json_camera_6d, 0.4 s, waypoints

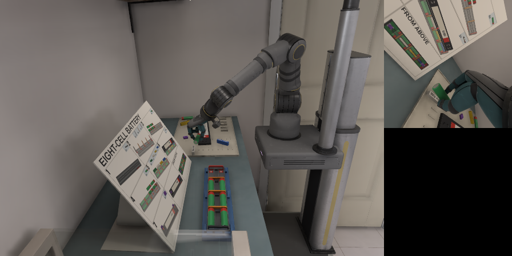R 21 40 996, 12 77 62, -97 -5 25, 7, tips 13 25 104, 13 51 105, 5 37 55. Base. Camera 1389, -6 -91 -41
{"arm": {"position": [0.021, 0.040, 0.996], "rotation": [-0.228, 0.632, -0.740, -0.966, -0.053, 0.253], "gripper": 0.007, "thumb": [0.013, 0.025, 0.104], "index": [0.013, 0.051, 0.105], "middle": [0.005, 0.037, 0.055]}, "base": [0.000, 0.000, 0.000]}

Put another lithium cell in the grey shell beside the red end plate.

{"arm": {"position": [0.054, 0.093, 0.877], "rotation": [-0.080, 0.633, -0.770, -0.993, 0.017, 0.117], "gripper": 0.000, "thumb": [0.014, 0.032, 0.103], "index": [0.014, 0.045, 0.104], "middle": [0.005, 0.037, 0.056]}, "base": [0.000, 0.000, 0.000]}
